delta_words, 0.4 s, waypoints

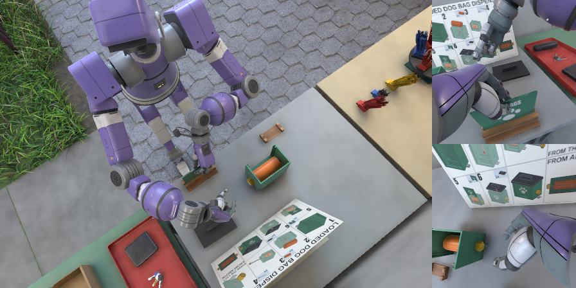R -30 1059 210, 32 56 77, 44 63 -64, 25, tips 15 19 124, 15 75 125, 6 44 74, -10 40 66. L -154 1081 326, -36 91 -20, -57 -4 82, 0, tips 15 -37 124, 24 -51 125, 6 -51 125, -10 -40 65. Base. Camera 2037, -7 93 37, 100 7 0

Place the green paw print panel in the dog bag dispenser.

R right 0 tipaway 1t500500500i500500500m500500499r500500500 L right 8 up 38 away 2 tipright 1t502483493i498509497m499509496r500500496 B500500500
